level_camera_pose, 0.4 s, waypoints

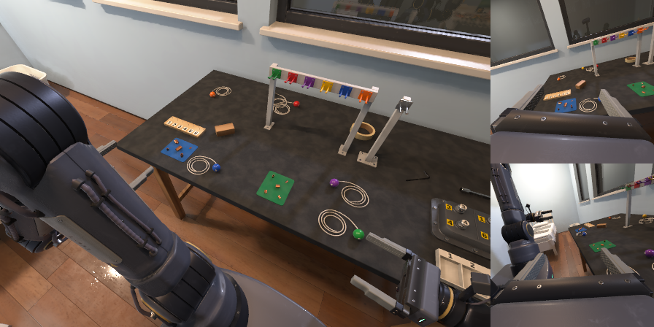R 259 483 147, -80 7 60, 60 14 78, 110. L -298 418 376, 46 7 89, 83 33 -46, 110. Base. Camera 639, 0 76 65, 100 0 0
R565621287420507560560514578110 L426604344546507589583533454110 B500500500

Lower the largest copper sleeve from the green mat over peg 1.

R564621287 L425605344 B499591500
